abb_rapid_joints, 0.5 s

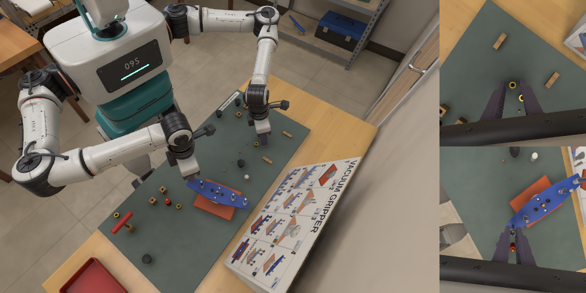R joints 97 21 -90 93 -83 92 2, 457 -55 135, 0 0 -100, 94 -34 0, 12. L joints 90 50 -100 105 -104 85 -69, 480 281 33, 12 17 -98, 82 -58 0, 32. Torso joints 337. Base. Camera 774 -196 863, -39 33 -86, 67 74 -2
T_ROB_R: MoveAbsJ [97.4,21.0,-89.9,92.7,-83.0,92.3,1.7], vmax, fine, tool0;
T_ROB_R: g_MoveTo 12.4;
T_ROB_L: MoveAbsJ [89.5,50.4,-99.6,105.1,-104.4,84.9,-68.7], vmax, fine, tool0;
T_ROB_L: g_MoveTo 32.4;
Set_torso [336.9];
Set_base [0.0,0.0,0.0];

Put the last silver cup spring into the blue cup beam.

T_ROB_R: MoveAbsJ [96.2,21.1,-90.7,93.0,-84.1,91.1,1.9], vmax, fine, tool0;
T_ROB_R: g_MoveTo 0.1;
T_ROB_L: MoveAbsJ [88.9,50.3,-99.8,105.0,-105.0,84.2,-68.5], vmax, fine, tool0;
